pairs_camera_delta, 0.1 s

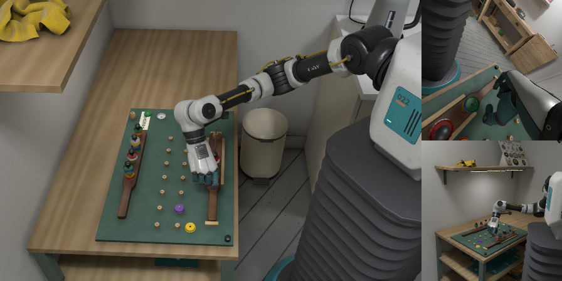R -9 122 1247, 0 70 71, 37 66 -65, 24, tips 16 20 107, 17 74 108, 7 43 74, -10 40 66, -21 39 59. Base. Camera 1048, 0 -70 -71

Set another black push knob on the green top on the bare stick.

position x=-7 y=+48 z=-31 rotation rx=+0.0 ry=+1.9 rz=+1.7 grip=+1 thumb thumb_x=+0 thumb_y=+0 thumb_z=+0 index index_x=+0 index_y=+0 index_z=+0 middle middle_x=+0 middle_y=+0 middle_z=+0 ring ring_x=+0 ring_y=+0 ring_z=+0 little little_x=+0 little_y=+0 little_z=+0 | base forward=+0 left=+0 turn_left=+0.0
